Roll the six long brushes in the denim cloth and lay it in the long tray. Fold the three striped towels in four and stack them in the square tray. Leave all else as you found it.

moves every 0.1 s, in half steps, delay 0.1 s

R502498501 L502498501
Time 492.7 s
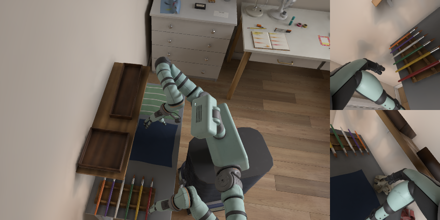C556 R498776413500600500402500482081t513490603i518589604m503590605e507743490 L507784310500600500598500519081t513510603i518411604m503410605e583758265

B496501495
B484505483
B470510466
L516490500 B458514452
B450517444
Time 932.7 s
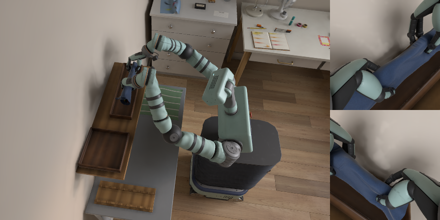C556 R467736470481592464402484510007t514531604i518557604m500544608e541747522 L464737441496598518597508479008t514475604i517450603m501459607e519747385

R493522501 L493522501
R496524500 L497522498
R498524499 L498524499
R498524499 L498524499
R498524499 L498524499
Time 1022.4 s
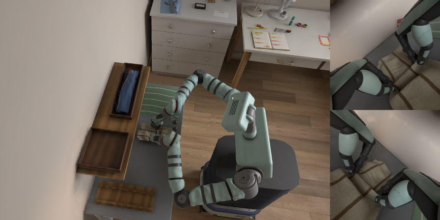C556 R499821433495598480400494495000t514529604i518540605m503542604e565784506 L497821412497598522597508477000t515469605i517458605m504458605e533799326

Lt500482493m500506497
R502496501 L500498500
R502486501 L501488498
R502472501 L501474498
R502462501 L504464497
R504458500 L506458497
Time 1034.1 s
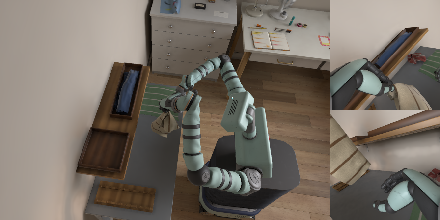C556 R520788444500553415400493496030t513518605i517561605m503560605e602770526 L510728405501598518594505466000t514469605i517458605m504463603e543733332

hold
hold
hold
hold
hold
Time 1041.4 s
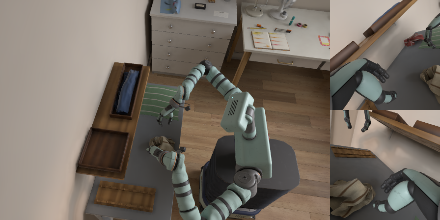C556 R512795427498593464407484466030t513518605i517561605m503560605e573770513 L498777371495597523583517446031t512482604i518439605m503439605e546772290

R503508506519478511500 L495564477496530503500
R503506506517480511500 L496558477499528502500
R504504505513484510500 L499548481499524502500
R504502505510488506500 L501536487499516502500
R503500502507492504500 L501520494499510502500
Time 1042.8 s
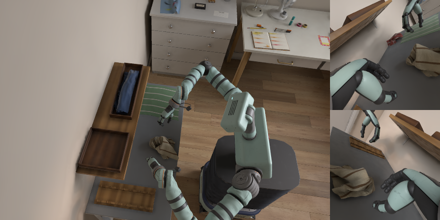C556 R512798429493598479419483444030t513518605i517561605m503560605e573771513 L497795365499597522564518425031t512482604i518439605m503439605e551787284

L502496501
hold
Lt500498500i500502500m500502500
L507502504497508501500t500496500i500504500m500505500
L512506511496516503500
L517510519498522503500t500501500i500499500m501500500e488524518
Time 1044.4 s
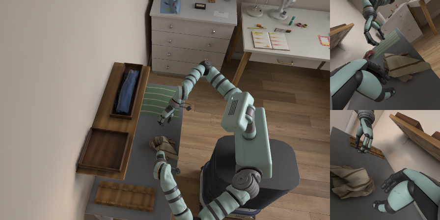C556 R512798429493598479419483444030t513518605i517561605m503560605e573771513 L507806378502599514514514402019t513476604i518445605m503444605e545796294

L518518521495526504500
L516522520496522503500
L517526519499518502500
L514532517499510502500
L510536515
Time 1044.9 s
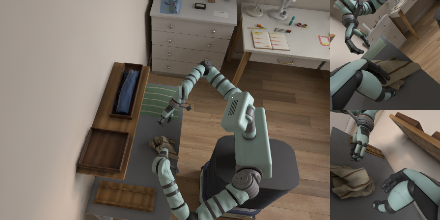C556 R512798429493598479419483444030t513518605i517561605m503560605e573771513 L511812383501599511491511401021t513477604i518444606m503444606e542800300

L509532509
L506524506
L503512504
hold
L503496499
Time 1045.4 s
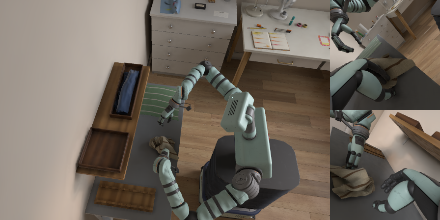C556 R512798429493598479419483444030t513518605i517561605m503560605e573771513 L513820386501599510490510401021t513477604i518444606m503444606e543805301

hold
hold
L503500499
hold
L502502501
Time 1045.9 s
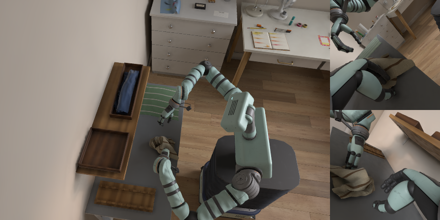C556 R512798429493598479419483444030t513518605i517561605m503560605e573771513 L513821386501599510490510401021t513477604i518444606m503444606e543805301

L500502500
L500502500
L503502499
hold
hold
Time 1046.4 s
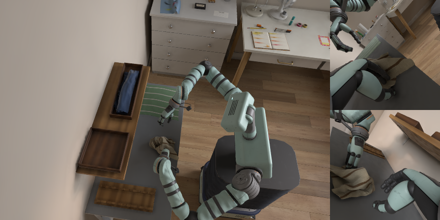C556 R512798429493598479419483444030t513518605i517561605m503560605e573771513 L513821386501599510490510401020t513477604i518444606m503444606e544806301

Lt500501500
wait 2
L502502501t500496501i500506500m500506500
L501502503
L502502505t500495500i500506500m500506500
L502502505t500493499i500506499m500506499
L503502506t500492499i500506499m500506499
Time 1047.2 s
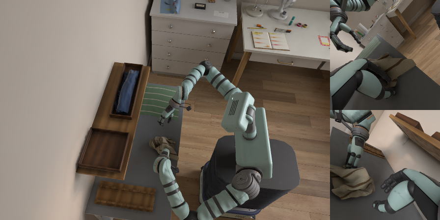C556 R512798429493598479419483444030t513518605i517561605m503560605e573771513 L513821387501600510490510401013t513475605i518450606m503450606e543805302

L503500506i500506500m500506500
L503500506t500495500m500505500
Lt500495500i500505500m500505500
L503500504t500495500i500505499m500505500
Lt500494500i500505499m500505500
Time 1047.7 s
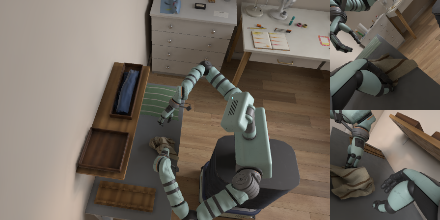C556 R512798429493598479419483444030t513518605i517561605m503560605e573771513 L513821388501599510490510401000t513468605i518457606m503458605e543806303

Lt500494500
Lt500493499
Lt501492497i499504498m500503498
Lt501483494i498511495m501505497
Lt503476490i497515493m501507496
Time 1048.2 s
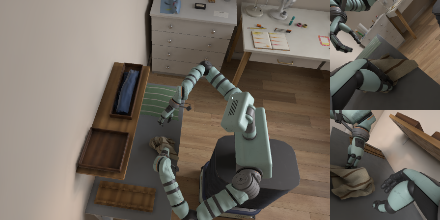C556 R512798429493598479419483444030t513518605i517561605m503560605e573771513 L513821388501599510490510401000t512465605i518459605m503462605e543806303

Lt503476490i498516492m501507496
hold
hold
hold
L503492495
L501486489
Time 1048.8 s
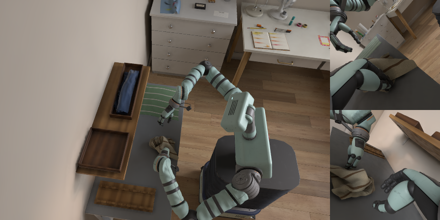C556 R512798429493598479419483444030t513518605i517561605m503560605e573771513 L513821388501599510490510401000t511460604i518460605m504463605e543806303

L502480488
L501480487
L501480487
L500482488
L501488494
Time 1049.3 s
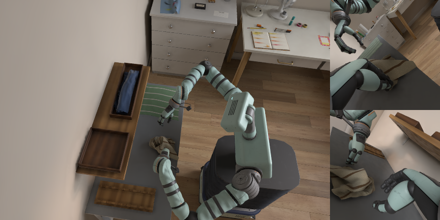C556 R512798429493598479419483444030t513518605i517561605m503560605e573771513 L513817385501599510490510401000t512461604i518460605m504463605e543803300

Lt501502500i500498500m499496500
hold
Lt500503500i500499501m499496501
Lt500500499i500503500m499497501
hold
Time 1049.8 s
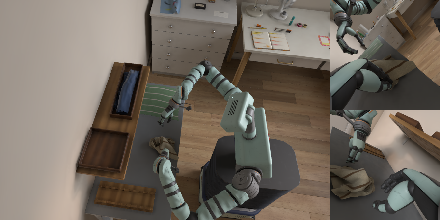C556 R512798429493598479419483444030t513518605i517561605m503560605e573771513 L513816384501599510490510401000t512462604i519455606m503461604e543802300

hold
hold
Lt500500499i500501500
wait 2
Lt500498499i499502499
Li499503499m500499500
L501498498497500501500t500499500i500501500m500498501
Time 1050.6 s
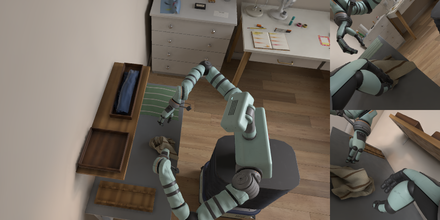C556 R512798429493598479419483444030t513518605i517561605m503560605e573771513 L513816384501599510490510401000t512463603i519457606m503459605e543802300

L499500497492500502500t500506501i501495501m499493501
L499500497487500502500t500515501i500487501m499488501
L501502498486500501500t500518501i500486500m499484501
L500500500487500502500i500487499m501487500
L501502498488500500500i499492499
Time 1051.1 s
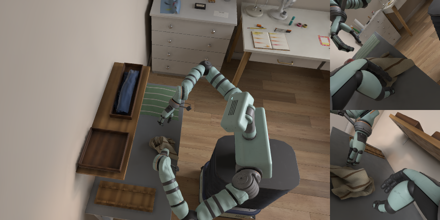C556 R512798429493598479419483444030t513518605i517561605m503560605e573771513 L512817384500600501490501400017t512476604i519447607m502446606e541799301

L501500498490500501500t500503500
L501500498492500502500
L503502499495500502500t501500500
L503506499t501499500i499501499
L502508501
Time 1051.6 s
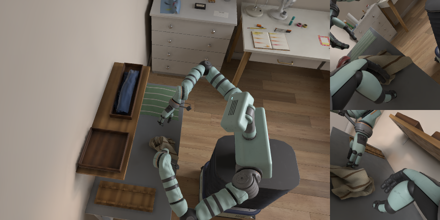C556 R512798429493598479419483444030t513518605i517561605m503560605e573771513 L512819383499600493490493401028t512481604i518441606m503441606e540797303

L502508501m500501500
L501506498
hold
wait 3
L503498499
L503500499
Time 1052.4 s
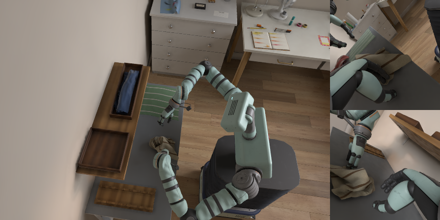C556 R512798429493598479419483444030t513518605i517561605m503560605e573771513 L512821383499600493490493401026t513480604i517442605m503442605e540798303

L503500499
L503500499
L503502499
L501502498
L500502496
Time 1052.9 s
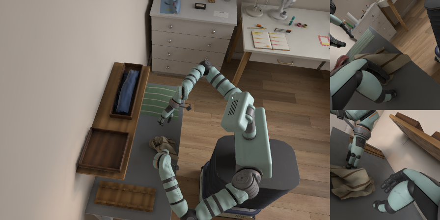C556 R512798429493598479419483444030t513518605i517561605m503560605e573771513 L512821383499600494490494401025t513480604i517442605m503442605e540798302

L500502491i500499501m500499500
L499502486498500499500
L499502481m501499500
L500502479i501501500
L498502478
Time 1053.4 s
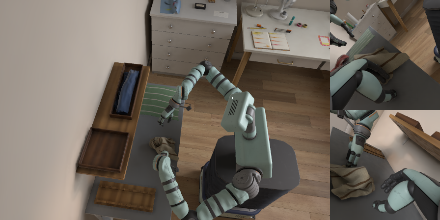C556 R512798429493598479419483444030t513518605i517561605m503560605e573771513 L511821380499600494490494401027t513480604i517440606m504441605e541798301

L498500478
L498500478m499500500
L498500478i500501500
L498500478
L500498479i499502500
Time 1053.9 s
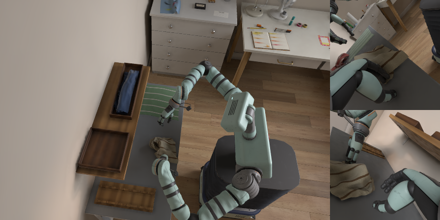C556 R512798429493598479419483444030t513518605i517561605m503560605e573771513 L511821375499600493490493401027t513480604i518441605m503441605e543798297

L501498482
L499498486
L500498488
hold
hold
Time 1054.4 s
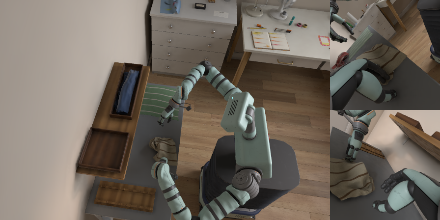C556 R512798429493598479419483444030t513518605i517561605m503560605e573771513 L510821371499600493490493401026t513480604i517442605m503441605e545797294

hold
L503488499i500499500
L507480499
L515476506502498501500
L522478510504496500500
L526484515504494500500
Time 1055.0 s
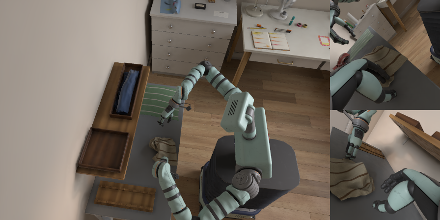C556 R512798429493598479419483444030t513518605i517561605m503560605e573771513 L511818372499600493491493401026t513480604i517442606m503441605e545795294

L530492516504492500500
L531498519505492498500
L531498519505492498500
L531498519507492499500
L531498517507492499500
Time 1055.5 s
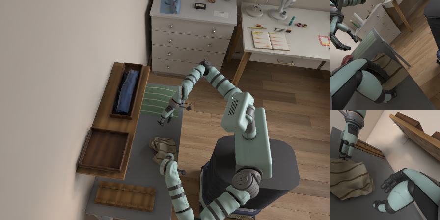C556 R512798429493598479419483444030t513518605i517561605m503560605e573771513 L519817376500600498498498400026t513480604i517441606m503441605e546796292

L528504516504492500500
L524512515503494499500
L517518511
L510518506
hold
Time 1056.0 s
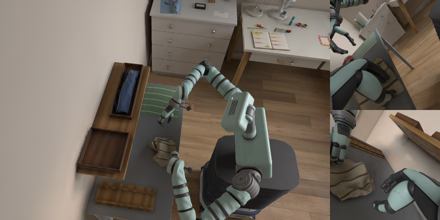C556 R512798429493598479419483444030t513518605i517561605m503560605e573771513 L525819381500600502504502400026t513480604i517441606m503441605e547799292

hold
hold
L503500502502500501500
L505500503
L503498502502500501500
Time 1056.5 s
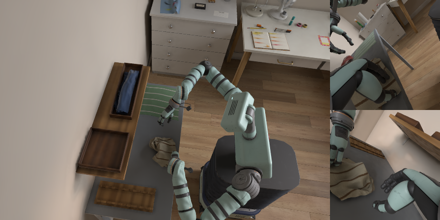C556 R512798429493598479419483444030t513518605i517561605m503560605e573771513 L526821382500600502504502400026t513480604i517441606m503441605e548800292

hold
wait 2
L503498499
L503500499
L503502499
L503504499
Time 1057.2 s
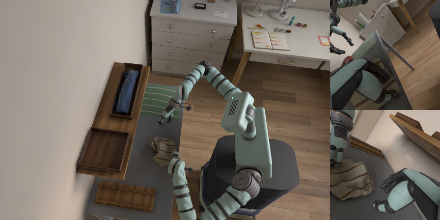C556 R512798429493598479419483444030t513518605i517561605m503560605e573771513 L526821382500600503504503400026t513480604i517441606m503441605e548801292

hold
L500504500
hold
Lt500500501
hold
Li501500500
hold
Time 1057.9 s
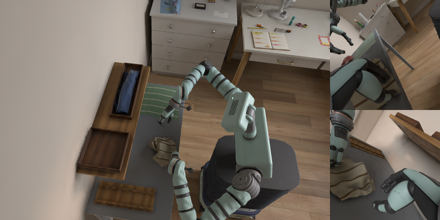C556 R512798429493598479419483444030t513518605i517561605m503560605e573771513 L526821382499600503504503400026t513480605i517441605m503441605e548801292

hold
L502504501t500494500i500506500m500505500
L503504504
L501504507i499506500m500505500
L501504507t501493500i500506500m500505500
L501502507i500506500m500505500
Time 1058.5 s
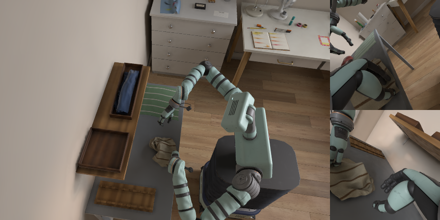C556 R512798429493598479419483444030t513518605i517561605m503560605e573771513 L526821382499600502504502400017t512477605i518447606m503446605e547800293

L502502508t501499500i500506500m500505500
L502504508i500507499m500505500
L502504508t500500499i500507499m500505500
L502504505i500506499m500505500
Li500505500m500506500
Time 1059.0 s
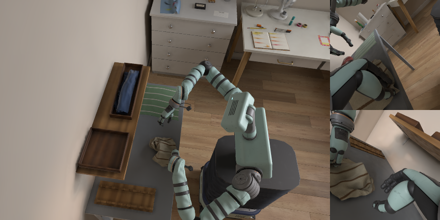C556 R512798429493598479419483444030t513518605i517561605m503560605e573771513 L526821384499600503503503400008t512477605i518457605m503454605e546801294

Li500504499m500506500
Li500504499m500506500
Lt501494499m501502499
Lt502485497i499506498m501504498
Lt503478493i498510495m501505496
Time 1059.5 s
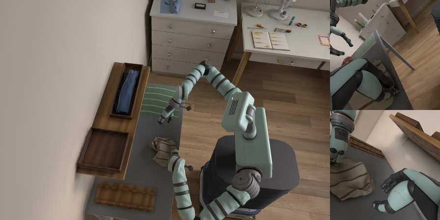C556 R512798429493598479419483444030t513518605i517561605m503560605e573771513 L526821385499600503503503400003t512476605i518462604m503460605e546801294

Lt503478492i498512494m500506497
hold
Lt503482493
Li498511494m501504498
hold
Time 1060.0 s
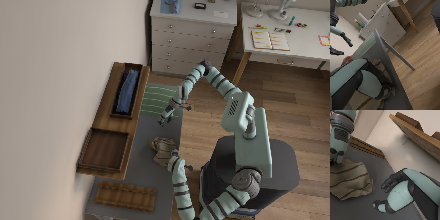C556 R512798429493598479419483444030t513518605i517561605m503560605e573771513 L526822385500600503503503400000t510466602i517464603m503463604e546801294

Lm501505498
Li498510495
L500492500500498500500
L495482502500496500500
L489470503501494498500t505485494m502506497
L486462504501492498500
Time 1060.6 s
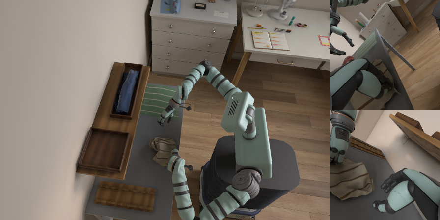C556 R512798429493598479419483444030t513518605i517561605m503560605e573771513 L525820385499600503505503400000t510465602i517466603m502462604e546800295

L484458505500492500500
L484456505500492500500
L486458504502492501500i499506497m502502497
L489466503502492501500
L493476501m501503497
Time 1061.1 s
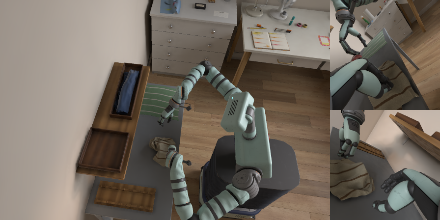C556 R512798429493598479419483444030t513518605i517561605m503560605e573771513 L521810386500600503512503401000t510464602i517465603m503462605e542793296

L497488501500498500500t504489496i500505497m500504497
Lt503498499i501499500m499501499
Lt502503501i501496502m500499501
Lm500499501
L505502496498500499500t501504501i500497501m500498501
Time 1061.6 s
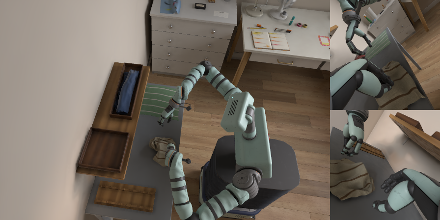C556 R512798429493598479419483444030t513518605i517561605m503560605e573771513 L519807386500600504515504401000t511464602i519462604m503459605e542791297

L509508489496500500500t501508501i501492502m499492501
L511514483494500499500t501513501i501484501m499485500
L511518481491500500500t501513501i500483501m500486500
L512520479489500499500t500509501m501489500
L512522479489500499500i499493500
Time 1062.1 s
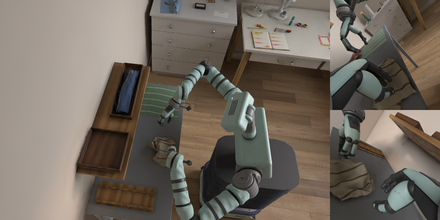C556 R512798429493598479419483444030t513518605i517561605m503560605e573771513 L521810383500600499515499401016t512476604i519448606m502447606e543791295

L510524483491502500500t500501500i499498499
L508526486494500499500t501500500i499500499
L508526490496500500500m500500499
L505524496
L503516499
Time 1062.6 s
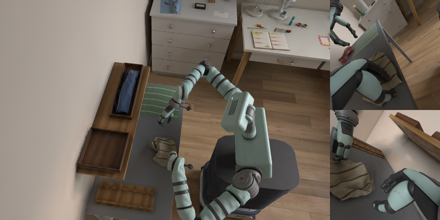C556 R512798429493598479419483444030t513518605i517561605m503560605e573771513 L523818379501600492514492401026t512480604i518442605m503441606e545792292

L502506501
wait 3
L503498499
hold
hold
L503498499
L503500499
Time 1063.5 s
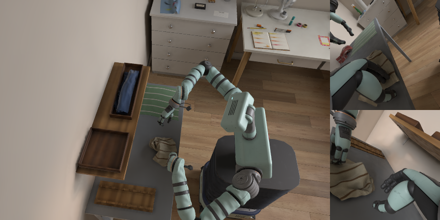C556 R512798429493598479419483444030t513518605i517561605m503560605e573771513 L523821379501600491514491401026t513480604i518442605m503442605e546794292

hold
L503500499
L508500498
L512498495
L515498494
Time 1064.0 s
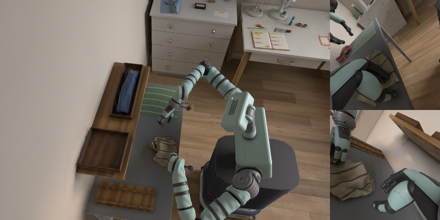C556 R512798429493598479419483444030t513518605i517561605m503560605e573771513 L524821378501600492514492401026t513480604i518442605m503442605e546794292

L516498495
L515498497
L514500496
L511500497
L508498498
